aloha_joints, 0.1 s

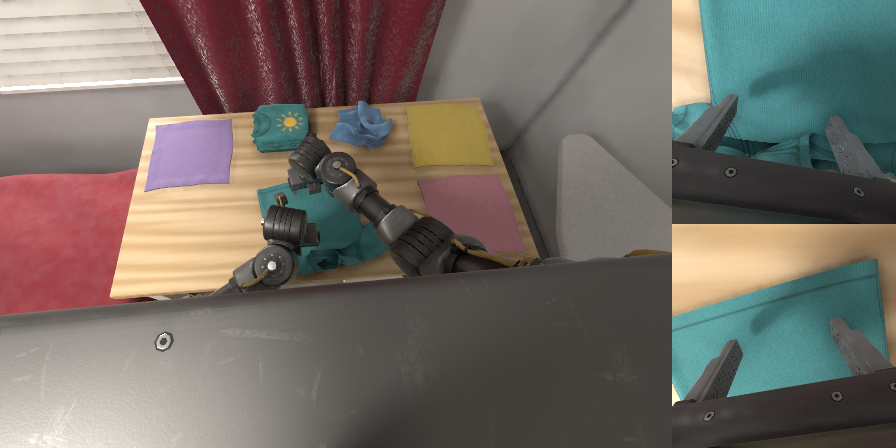R joints 27 -9 -37 65 -12 -79 40, 554 23 888, 25 4 -97, 16 -99 0, 90. L joints 11 9 -59 102 45 -97 15, 383 70 888, 18 0 -98, 0 -100 0, 90. Torso joints 945. Base. Camera 109 -5 1617, 40 -4 -91, -9 -100 0
[0.185, 0.153, -1.036, 1.783, 0.777, -1.686, 0.266, 0.82, 0.476, -0.161, -0.643, 1.130, -0.202, -1.374, 0.706, 0.82, 0.945, 0.000, 0.000, 0.000]

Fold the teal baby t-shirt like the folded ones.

[0.192, 0.134, -1.041, 1.762, 0.774, -1.686, 0.271, 0.82, 0.524, -0.202, -0.678, 1.018, -0.222, -1.316, 0.732, 0.82, 0.945, 0.000, 0.000, -0.001]
